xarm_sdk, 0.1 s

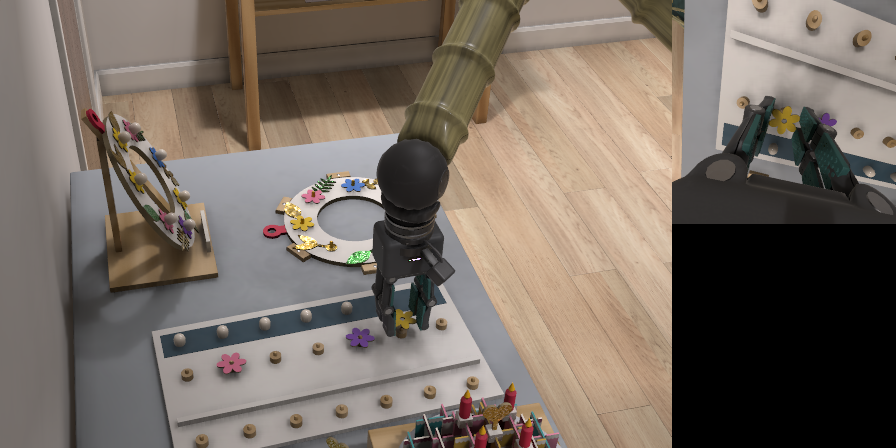R 619 -124 52, 0 0 -100, 93 37 0, 35. Camera 617 842 961, 8 -78 -62, -99 -11 1
arm.set_servo_cartesian([619.5, -123.8, 51.8, 179.9, 0.2, 111.7])
arm.set_gripper_position(262)

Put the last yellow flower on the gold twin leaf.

arm.set_servo_cartesian([624.6, -131.4, 80.1, 180.0, 0.1, 111.9])
arm.set_gripper_position(227)
